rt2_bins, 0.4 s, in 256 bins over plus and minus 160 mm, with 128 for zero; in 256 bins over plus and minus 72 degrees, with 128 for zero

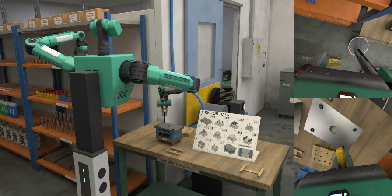R 587 -97 203, 0 0 -100, -60 80 0, 15. L 301 504 642, 0 0 -100, 0 -100 0, 110. Base. Camera -1069 -1122 773, 79 57 -22, 58 -82 -4

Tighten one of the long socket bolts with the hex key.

0 129 128 124 129 129 117 255 128 128 128 128 128 128 0 128 128 128
